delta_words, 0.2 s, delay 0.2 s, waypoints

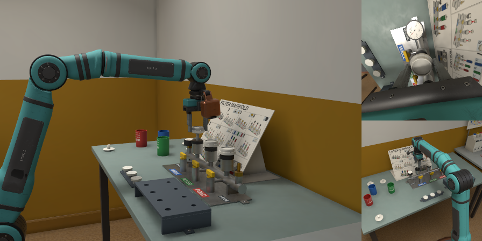R 68 268 1439, 0 100 0, 93 0 36, 57. Camera 439, 0 16 99, 100 0 0

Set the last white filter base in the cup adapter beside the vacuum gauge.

R down 11 tipaway 0 close 6
